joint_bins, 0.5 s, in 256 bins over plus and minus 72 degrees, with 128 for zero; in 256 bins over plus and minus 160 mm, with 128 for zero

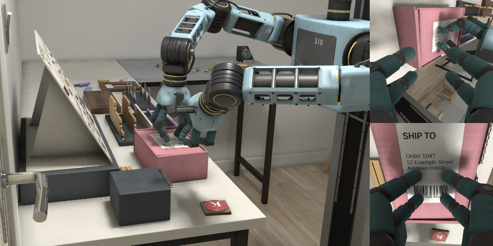R joints 107 2 -116 68 -65 73 55, 524 19 97, 3 0 -100, -100 -6 -3, 23, tips 19 -19 131, 19 20 131, -19 20 131, -19 -19 131. L joints 94 60 -98 92 -43 60 -69, 517 160 157, 5 -76 -65, 3 -65 76, 39, tips 19 28 131, 19 -28 131, -19 -28 131, -19 28 131. Torso joints 631. Base. Camera 852 1167 508, -29 -91 -30, -96 29 3

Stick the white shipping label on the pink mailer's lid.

127 127 127 128 127 127 128 50 128 128 128 128 128 128 128 128 128 128 128 128 128 128 128 128 128 128 128 91 128 128 128 128 128 128 128 128 128 128 128 128 128 128 128 128
